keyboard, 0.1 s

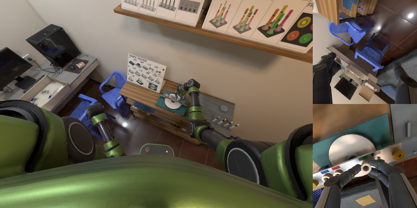R 210 858 483, -4 99 -13, 76 -5 -64, 14, tips 0 -16 144, 12 15 146, -12 16 146. L -435 766 268, -35 82 45, -13 44 -89, 126, tips 0 75 145, 12 -74 147, -12 -74 147. Base. Camera 989, 0 90 44, 100 0 0

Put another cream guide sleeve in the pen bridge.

R> a1 s1 i1 l1 x14
